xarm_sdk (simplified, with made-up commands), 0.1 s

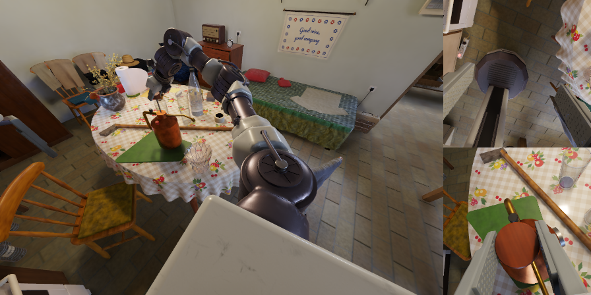R 687 -520 340, 65 0 -76, 0 -100 0, 43. L 506 -39 459, 0 0 -100, 0 -100 0, 104. Camera 97 -78 686, 31 -61 -73, -89 -46 0
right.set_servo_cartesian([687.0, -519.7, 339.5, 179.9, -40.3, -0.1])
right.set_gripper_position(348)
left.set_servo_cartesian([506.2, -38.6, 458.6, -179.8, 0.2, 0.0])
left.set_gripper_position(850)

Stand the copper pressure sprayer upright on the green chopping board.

right.set_servo_cartesian([718.5, -492.7, 349.7, 180.0, -41.1, 0.0])
right.set_gripper_position(279)
left.set_servo_cartesian([504.2, -37.1, 459.4, -179.8, 0.2, 0.1])
